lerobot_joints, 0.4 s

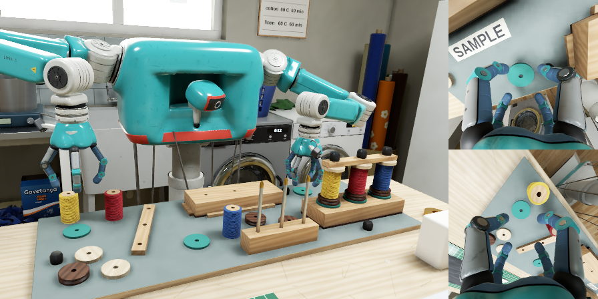R joints 68 87 -70 125 93 -80 -36, 361 -353 133, 0 -1 -100, 0 100 -1, 63, tips 0 -39 123, 38 0 123, 0 38 123, -38 0 123. L joints 40 58 -46 132 -109 100 6, 321 249 58, 0 -1 -100, 40 -92 1, 63, tips 0 38 123, 38 0 123, 0 -38 123, -38 0 123. Torso joints 485. Base. Camera 1123 -359 422, -88 39 -28, 39 92 5
{"right_j1.pos": 68.0, "right_j2.pos": 87.2, "right_j3.pos": -69.8, "right_j4.pos": 125.4, "right_j5.pos": 93.2, "right_j6.pos": -79.8, "right_j7.pos": -36.5, "right_grip.pos": 50, "right_thumb_x.pos": 0.0, "right_thumb_y.pos": -38.7, "right_thumb_z.pos": 123.3, "right_index_x.pos": 38.1, "right_index_y.pos": 0.0, "right_index_z.pos": 122.9, "right_middle_x.pos": 0.0, "right_middle_y.pos": 38.1, "right_middle_z.pos": 122.9, "right_ring_x.pos": -38.1, "right_ring_y.pos": 0.0, "right_ring_z.pos": 122.9, "left_j1.pos": 40.1, "left_j2.pos": 58.4, "left_j3.pos": -46.4, "left_j4.pos": 132.2, "left_j5.pos": -109.4, "left_j6.pos": 99.5, "left_j7.pos": 6.3, "left_grip.pos": 50, "left_thumb_x.pos": 0.0, "left_thumb_y.pos": 38.4, "left_thumb_z.pos": 123.2, "left_index_x.pos": 38.4, "left_index_y.pos": 0.0, "left_index_z.pos": 123.0, "left_middle_x.pos": 0.0, "left_middle_y.pos": -38.4, "left_middle_z.pos": 123.0, "left_ring_x.pos": -38.4, "left_ring_y.pos": 0.0, "left_ring_z.pos": 123.0, "t1.pos": 485.4, "forward.pos": 0.0, "left.pos": 0.0, "turn_left.pos": 0.0}

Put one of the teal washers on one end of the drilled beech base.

{"right_j1.pos": 68.1, "right_j2.pos": 87.3, "right_j3.pos": -69.7, "right_j4.pos": 125.4, "right_j5.pos": 93.4, "right_j6.pos": -79.9, "right_j7.pos": -36.6, "right_grip.pos": 50, "right_thumb_x.pos": 0.0, "right_thumb_y.pos": -38.2, "right_thumb_z.pos": 123.1, "right_index_x.pos": 39.0, "right_index_y.pos": 0.0, "right_index_z.pos": 123.5, "right_middle_x.pos": 0.0, "right_middle_y.pos": 39.0, "right_middle_z.pos": 123.5, "right_ring_x.pos": -39.0, "right_ring_y.pos": 0.0, "right_ring_z.pos": 123.5, "left_j1.pos": 39.2, "left_j2.pos": 58.6, "left_j3.pos": -46.7, "left_j4.pos": 132.2, "left_j5.pos": -110.3, "left_j6.pos": 98.8, "left_j7.pos": 5.8, "left_grip.pos": 50, "left_thumb_x.pos": 0.0, "left_thumb_y.pos": 38.2, "left_thumb_z.pos": 123.6, "left_index_x.pos": 38.2, "left_index_y.pos": 0.0, "left_index_z.pos": 123.5, "left_middle_x.pos": 0.0, "left_middle_y.pos": -38.2, "left_middle_z.pos": 123.5, "left_ring_x.pos": -38.1, "left_ring_y.pos": 0.0, "left_ring_z.pos": 123.5, "t1.pos": 485.4, "forward.pos": 0.2, "left.pos": 0.0, "turn_left.pos": 0.0}
